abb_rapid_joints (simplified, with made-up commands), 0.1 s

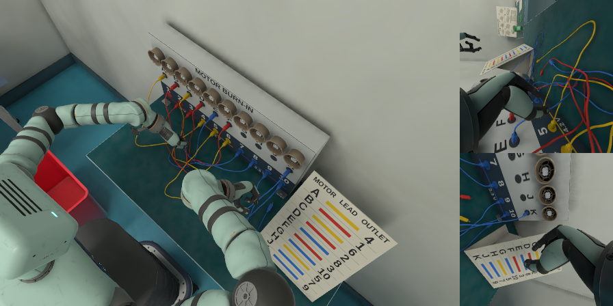R joints 137 60 -119 127 -139 101 -132, 464 -219 301, -2 -57 -82, 100 -3 0, 12, tips 13 22 104, 13 57 105, 6 36 62. L joints 48 55 -40 105 95 -59 -50, 536 138 138, 57 -9 -82, 16 99 0, 13, tips 13 -22 104, 13 -57 105, 5 -37 63. Torso joints 228. Base. Camera 232 -308 1075, 36 27 -89, 66 -75 4
T_ROB_R: MoveAbsJ [136.8,60.1,-118.7,126.7,-138.6,101.4,-131.7], v10, fine, tool0;
T_ROB_R: g_MoveTo 12.1;
T_ROB_R: Set_thumb [12.5,21.8,104.0];
T_ROB_R: Set_index [13.1,56.6,105.4];
T_ROB_R: Set_middle [5.6,36.5,61.8];
T_ROB_L: MoveAbsJ [48.1,55.0,-39.9,105.5,95.2,-58.6,-50.2], v10, fine, tool0;
T_ROB_L: g_MoveTo 12.7;
T_ROB_L: Set_thumb [13.2,-21.7,104.3];
T_ROB_L: Set_index [13.1,-57.1,105.3];
T_ROB_L: Set_middle [5.4,-37.0,62.6];
Set_torso [227.8];
Set_base [0.0,0.0,0.0];

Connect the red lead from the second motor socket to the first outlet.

T_ROB_R: MoveAbsJ [137.0,58.8,-118.3,126.2,-138.1,102.0,-131.6], v300, fine, tool0;
T_ROB_R: g_MoveTo 12.5;
T_ROB_R: Set_thumb [12.3,21.7,104.0];
T_ROB_R: Set_index [12.9,57.1,105.4];
T_ROB_R: Set_middle [5.5,36.5,62.0];
T_ROB_L: MoveAbsJ [47.4,55.6,-39.3,105.3,96.1,-58.2,-51.5], v300, fine, tool0;
T_ROB_L: g_MoveTo 12.4;
T_ROB_L: Set_thumb [13.4,-22.3,104.3];
T_ROB_L: Set_index [13.1,-57.7,104.7];
T_ROB_L: Set_middle [5.4,-36.6,62.0];
Set_base [1.0,-44.6,0.0];
